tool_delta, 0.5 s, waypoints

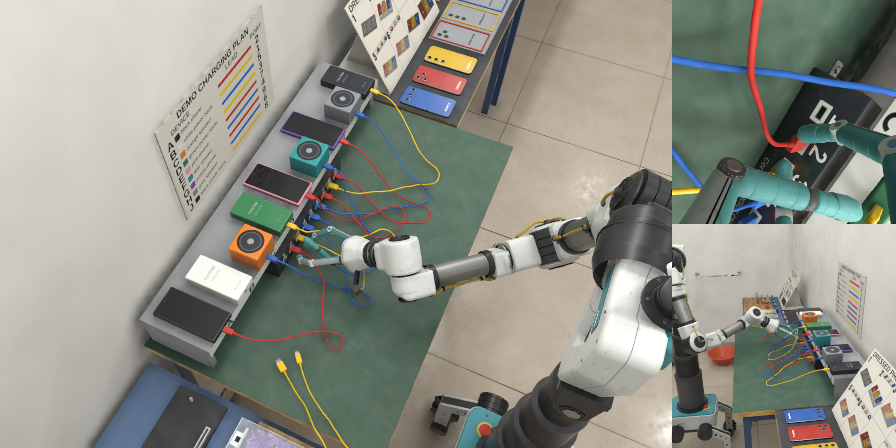R -89 1348 806, -74 57 35, -51 -82 25, 49, tips 0 53 154, 18 10 199, -17 10 200. Base. Camera 1385, -1 83 55, 100 1 0

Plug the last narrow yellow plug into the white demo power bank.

R522494403500496502499i500500500m500500500 B500500500
